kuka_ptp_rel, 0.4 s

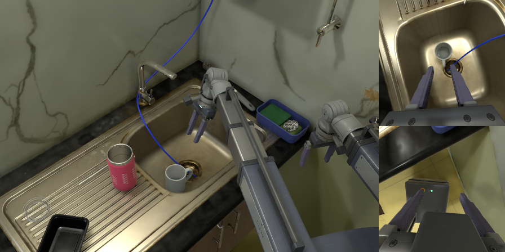R joints -5 2 5 0 -90 5, 456 -137 873, 0 0 -100, 0 -100 0, 80. L joints -1 114 114 -20 -99 -72, 643 244 890, -15 34 -93, 94 33 -3, 36. Torso joints 622. Camera -231 481 1921, 66 -17 -74, -23 -97 2

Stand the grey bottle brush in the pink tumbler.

L: PTP_REL {A1 -1.75, A2 17.7, A3 17.7, A4 4.77, A5 -1.43, A6 16.13}
L: GRIP(46.9)
